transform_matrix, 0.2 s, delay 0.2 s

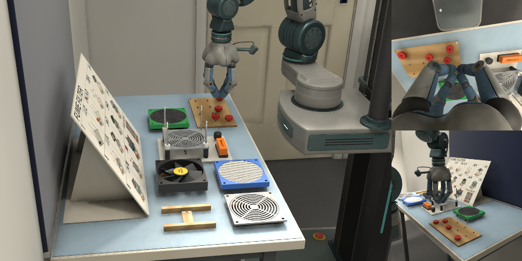R 357 -38 117, 0 0 -100, 77 64 0, 9, tips 0 -14 157, 14 0 157, 0 13 157, -13 0 157. Base. Camera 564 1417 696, -8 -90 -44, -100 9 1
matrix: -0.643 0.766 0.002 0.357 0.766 0.643 0.002 -0.038 0.000 0.003 -1.000 0.117; gripper: 0.009; thumb: 0.000 -0.014 0.157; index: 0.014 0.000 0.157; middle: 0.000 0.013 0.157; ring: -0.013 0.000 0.157
base: 0.000 0.000 0.000

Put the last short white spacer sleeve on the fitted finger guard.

matrix: -0.281 0.960 -0.002 0.403 0.960 0.281 -0.001 0.039 -0.001 -0.002 -1.000 0.175; gripper: 0.000; thumb: 0.000 -0.009 0.155; index: 0.006 0.000 0.153; middle: 0.000 0.006 0.153; ring: -0.005 0.000 0.153
